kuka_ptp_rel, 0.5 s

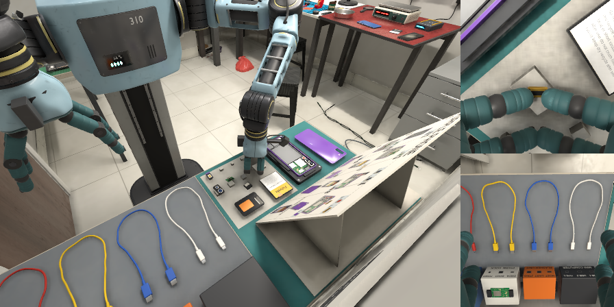R joints 122 46 -102 98 -67 98 141, 463 -199 1046, 0 0 -100, 0 100 0, 112, tips 19 -66 131, 19 66 131, -19 66 131, -19 -66 131. L joints 95 43 -118 102 -92 65 20, 458 180 765, 0 0 -100, 77 -63 0, 5, tips 19 11 109, 19 -11 109, -19 -6 108, -19 6 108. Torso joints 622. Base. Camera 809 -123 1297, -59 37 -71, 56 83 -3

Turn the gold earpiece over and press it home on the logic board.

R: PTP_REL {A1 0.15, A2 -0.10, A3 0.10, A4 -0.19, A5 0.14, A6 0.22, A7 -0.04}
L: PTP_REL {A1 3.84, A2 2.13, A3 -0.13, A4 -1.13, A5 2.74, A6 1.20, A7 21.28}
L: GRIP(0.0)
SET_torso({t1 -1.9})
